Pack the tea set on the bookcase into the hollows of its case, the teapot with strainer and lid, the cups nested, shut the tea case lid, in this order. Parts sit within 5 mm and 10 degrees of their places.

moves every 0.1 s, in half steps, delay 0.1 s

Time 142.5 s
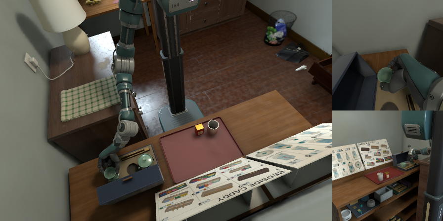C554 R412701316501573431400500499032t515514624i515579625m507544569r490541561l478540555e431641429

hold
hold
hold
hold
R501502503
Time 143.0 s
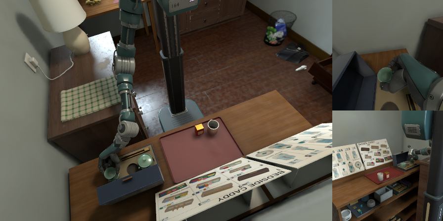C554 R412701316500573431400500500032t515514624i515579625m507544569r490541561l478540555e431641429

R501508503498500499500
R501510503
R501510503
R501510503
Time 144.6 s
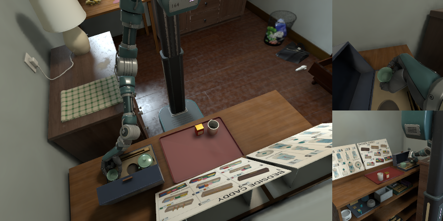C554 R412709316501572431400501500032t516515624i515578625m507544569r490541561l478540555e434641426

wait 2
Rt501503500i500497500
R501496503t500501500i500499500
Rt500499500i500501500
R501494503t500499500i500501500
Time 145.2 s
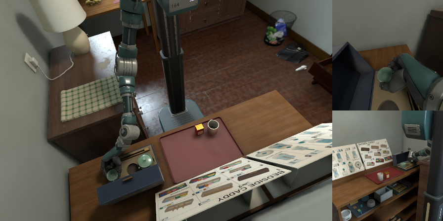C554 R412709316501572431400501500032t516514624i515578626m507544569r490541561l478540555e434641426

Rt500498500i500502500
R501492503t500497500i500503500
R501482503499498502500t500496500i500504500
R501468503499494502500
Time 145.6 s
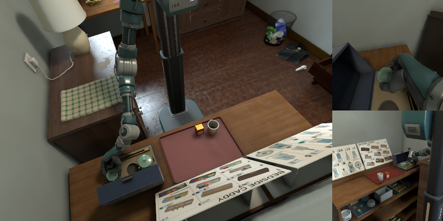C554 R411708316501572431400501500036t516512624i515581626m507544569r490541561l478540555e433641427

R503460504500492500500t500499500m500500503r500500502l500500502
R503460504500492500500m500499504l501499503
R503472504m500499504r500500503
Rt499500500m500500503l501499502
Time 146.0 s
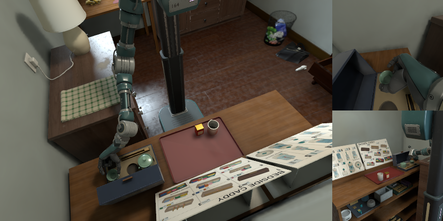C554 R412702316504572431400501495039t516510624i515584626m507544571r490541563l478540556e430641430

Rr500500502l500500502
Rr500500502
R501498503
Rt500498500i501504500m499500504
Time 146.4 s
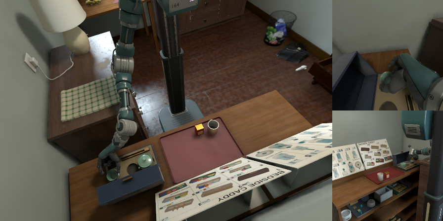C554 R412700316504572431400501494039t515510624i515584626m507544574r490540566l479539559e429641431

Rt500491501i503511501m499503522
Rt500484500i505514500m498524542
Rt500482498i506517498m499549543
Rt500487498i506511498m499557527
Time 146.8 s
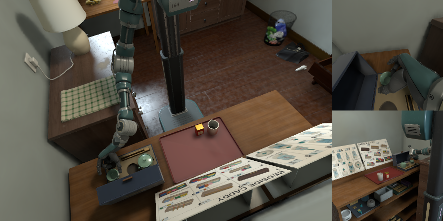C554 R412700316504572431400501494063t515497625i519596626m504555609r490540566l479539559e429641431

Ri504507499m502536508
Rm502519501
hold
Rt500505501i500496501m501499500
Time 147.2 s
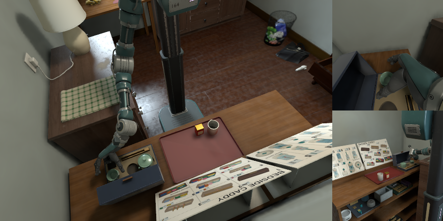C554 R412700316504572431400501494096t515488623i524606624m506606626r490540566l479539559e429641431

R505484504501496503500t500511501i500490501m500490499
R510466507501488503500t500515501i500486501m500489500
R528458516501478503500t500513500i500488500m500488500e459490529
R550462525503470504500t500503500i500499500m500498500e456490536
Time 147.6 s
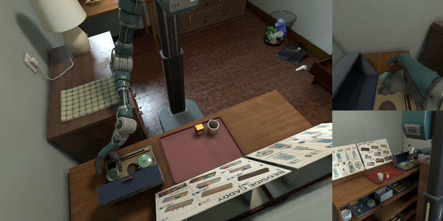C554 R414695318509573432401499487075t515503624i524592625m506594625r490540566l479539559e425641434

R573474533505464504500t501515500i499493500m500490499r500500498l500500499e463492540
R584482538505462504500t500502500i500496500m500497500r499500500l500500501e468494538
R589490541502462505500t500509500i500497500m500496500l501500500e472492535
R591496542502462505500t500495500i501500500r500500501l500500501
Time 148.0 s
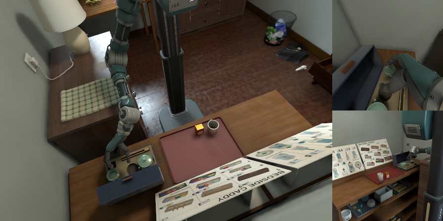C554 R428692324521575437406497465062t515510625i524587626m506588625r490540565l479539559e419640441

R591500542505460504500t500496500
R591500542505460504500
R592498540503460504500i499500500e480488510
R593500543503462504500e480486504
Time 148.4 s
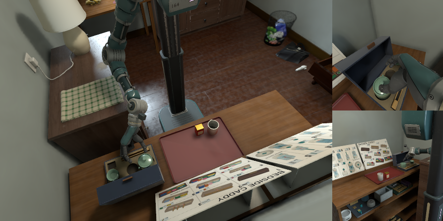C554 R449692334536578448421495438066t515507625i524587626m506588625r490540566l478539560e414638447

R593498541504462506500e481488498
R593498543504462506500e485490495
R593498541505460504500e487490489
R593498541505460504500e490490484
